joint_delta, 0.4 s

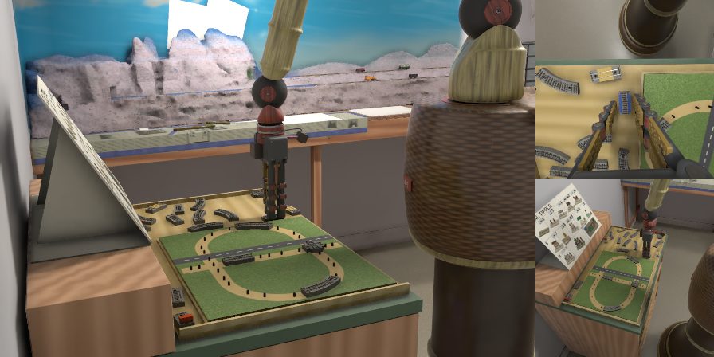R joints 8 28 45 92 0 15 -28, 512 -67 40, 0 0 -100, -33 94 0, 33. Torso joints 410. Base. Camera 595 1295 468, -5 -97 -25, -100 6 -3

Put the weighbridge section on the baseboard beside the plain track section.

R500510503494499495495483 B500500500
